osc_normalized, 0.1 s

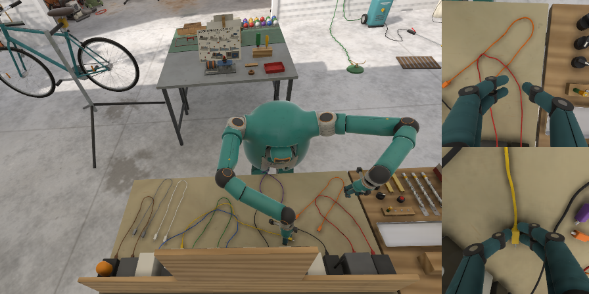R 526 -10 868, 0 12 -99, -93 38 5, 9, tips 0 -14 146, 12 11 147, -12 13 147. L 372 310 994, -22 -5 -97, -1 100 -5, 22, tips 0 20 145, 12 -19 146, -12 -19 146. Base. Camera 973 -209 2038, -67 -9 -74, -2 100 -10

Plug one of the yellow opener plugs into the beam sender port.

[0.000, 0.000, 0.000, 0.000, 0.000, 0.000, 1.00, 0.000, -0.022, -0.005, 0.000, 0.010, 0.001, 0.000, 0.027, -0.004, 0.000, 0.000, 0.000, 0.000, 0.000, 0.000, 0.65, 0.000, 0.000, 0.000, 0.000, 0.000, 0.000, 0.000, 0.000, 0.000, 0.000, 0.000, 0.000]
